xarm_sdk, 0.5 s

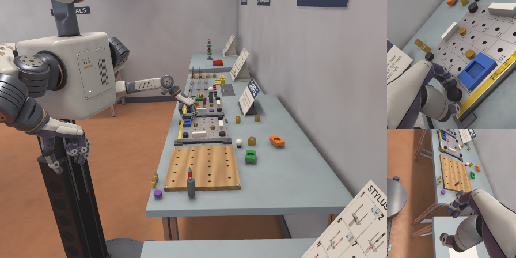R 295 -381 255, 0 1 -100, 26 97 0, 39, tips 15 20 124, 24 74 126, 6 74 125, -10 40 66, -22 39 59. L 261 540 23, 2 0 -100, -100 -2 -2, 31, tips 15 -25 124, 24 -72 125, 6 -70 125, -10 -43 56, -22 -42 51. Base. Camera 792 -872 589, -31 87 -39, 95 31 -5
right.set_servo_cartesian([294.8, -381.4, 254.5, 179.7, -0.2, 165.2])
right.set_gripper_position(349)
right.move_thumb(15.2, 19.6, 124.2)
right.move_index(24.0, 74.1, 125.6)
right.move_middle(6.5, 73.9, 125.0)
right.move_ring(-10.0, 40.2, 66.1)
right.move_little(-21.6, 39.5, 59.4)
left.set_servo_cartesian([261.4, 540.1, 22.6, -179.0, 0.0, -88.6])
left.set_gripper_position(277)
left.move_thumb(14.7, -24.6, 123.8)
left.move_index(23.9, -71.6, 124.9)
left.move_middle(5.5, -70.2, 124.7)
left.move_ring(-10.1, -42.9, 56.5)
left.move_little(-22.0, -41.6, 51.2)
base.move(0.0, 0.0, 0.0)

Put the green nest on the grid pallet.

right.set_servo_cartesian([294.8, -381.3, 254.5, 179.7, -0.2, 165.2])
right.move_thumb(15.3, 19.5, 124.2)
right.move_index(23.3, 74.1, 125.7)
right.move_middle(6.6, 74.5, 124.9)
right.move_ring(-10.1, 40.2, 66.2)
right.move_little(-21.4, 39.7, 59.1)
left.set_servo_cartesian([276.3, 527.2, 52.9, -179.1, 0.0, -88.7])
left.set_gripper_position(348)
left.move_thumb(14.7, -19.0, 124.8)
left.move_index(23.9, -74.1, 124.9)
left.move_middle(6.5, -73.7, 124.7)
left.move_ring(-10.0, -39.5, 64.6)
left.move_little(-20.7, -38.1, 57.8)
